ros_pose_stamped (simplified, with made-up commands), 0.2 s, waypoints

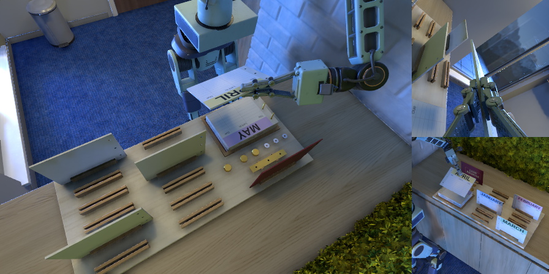R 444 -144 252, -50 -84 -22, -41 0 91, 3. Base. Camera 723 -443 687, -41 26 -87, 49 87 3
pose: {position: {x: 0.4442, y: -0.1442, z: 0.2517}, orientation: {x: 0.704, y: -0.340, z: -0.054, w: 0.621}}
gripper: {position: 0.0033}
base: {forward: 0.0000, left: 0.0000, turn_left: 0.000}

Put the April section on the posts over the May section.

pose: {position: {x: 0.4383, y: -0.1171, z: 0.2257}, orientation: {x: 0.698, y: -0.291, z: -0.109, w: 0.645}}
gripper: {position: 0.0001}
base: {forward: 0.0000, left: 0.0001, turn_left: 0.000}
